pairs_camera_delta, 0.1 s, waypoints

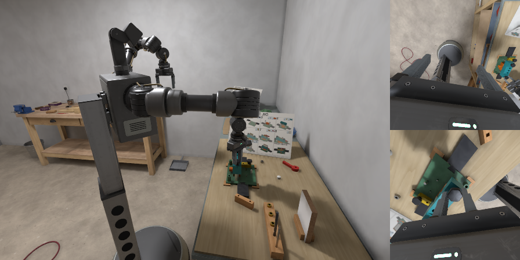R 225 163 1018, 7 94 34, -78 27 -57, 32. L -198 -297 1311, 6 93 37, 90 12 -42, 110. Base. Camera 691, -5 -93 -37

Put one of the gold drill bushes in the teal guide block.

R: position x=-2 y=-1 z=+1 rotation rx=+2.4 ry=+17.5 rz=+6.2 grip=-32 | L: position x=-1 y=+0 z=+0 rotation rx=-0.1 ry=+0.3 rz=+0.3 | base forward=+0 left=+0 turn_left=+0.0
